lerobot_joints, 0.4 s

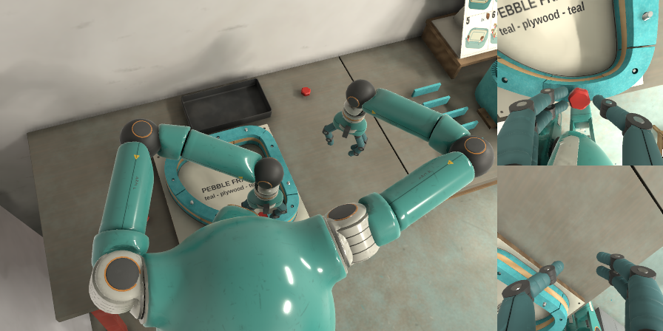R joints 57 96 -50 116 -85 80 -16, 378 -399 139, 0 -1 -100, -61 -79 0, 48, tips 0 -33 145, 12 32 147, -12 32 146. L joints 106 11 -84 109 -92 78 17, 231 -123 102, -1 -1 -100, -22 -98 1, 36, tips 0 28 146, 12 -26 146, -12 -26 146. Torso joints 473. Base. Camera -299 106 1325, 49 -16 -86, -25 -97 4
{"right_j1.pos": 56.6, "right_j2.pos": 96.2, "right_j3.pos": -50.1, "right_j4.pos": 116.0, "right_j5.pos": -85.0, "right_j6.pos": 80.3, "right_j7.pos": -16.0, "right_grip.pos": 38, "right_thumb_x.pos": 0.0, "right_thumb_y.pos": -33.1, "right_thumb_z.pos": 145.4, "right_index_x.pos": 11.5, "right_index_y.pos": 32.3, "right_index_z.pos": 146.8, "right_middle_x.pos": -11.5, "right_middle_y.pos": 31.8, "right_middle_z.pos": 146.4, "left_j1.pos": 105.5, "left_j2.pos": 10.9, "left_j3.pos": -84.1, "left_j4.pos": 109.0, "left_j5.pos": -91.7, "left_j6.pos": 77.9, "left_j7.pos": 17.1, "left_grip.pos": 29, "left_thumb_x.pos": 0.0, "left_thumb_y.pos": 27.5, "left_thumb_z.pos": 146.0, "left_index_x.pos": 11.5, "left_index_y.pos": -25.7, "left_index_z.pos": 146.1, "left_middle_x.pos": -11.5, "left_middle_y.pos": -25.7, "left_middle_z.pos": 146.5, "t1.pos": 472.9, "forward.pos": 0.0, "left.pos": 0.0, "turn_left.pos": 0.0}

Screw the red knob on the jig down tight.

{"right_j1.pos": 56.6, "right_j2.pos": 96.3, "right_j3.pos": -50.1, "right_j4.pos": 116.0, "right_j5.pos": -85.0, "right_j6.pos": 80.3, "right_j7.pos": -16.0, "right_grip.pos": 38, "right_thumb_x.pos": 0.0, "right_thumb_y.pos": -33.4, "right_thumb_z.pos": 145.4, "right_index_x.pos": 11.5, "right_index_y.pos": 32.4, "right_index_z.pos": 146.7, "right_middle_x.pos": -11.5, "right_middle_y.pos": 31.4, "right_middle_z.pos": 146.3, "left_j1.pos": 105.5, "left_j2.pos": 11.0, "left_j3.pos": -84.1, "left_j4.pos": 109.0, "left_j5.pos": -91.8, "left_j6.pos": 78.1, "left_j7.pos": 67.6, "left_grip.pos": 29, "left_thumb_x.pos": 0.0, "left_thumb_y.pos": 26.7, "left_thumb_z.pos": 146.0, "left_index_x.pos": 11.5, "left_index_y.pos": -25.8, "left_index_z.pos": 146.1, "left_middle_x.pos": -11.5, "left_middle_y.pos": -25.7, "left_middle_z.pos": 146.4, "t1.pos": 472.8, "forward.pos": -0.1, "left.pos": -0.1, "turn_left.pos": 0.0}
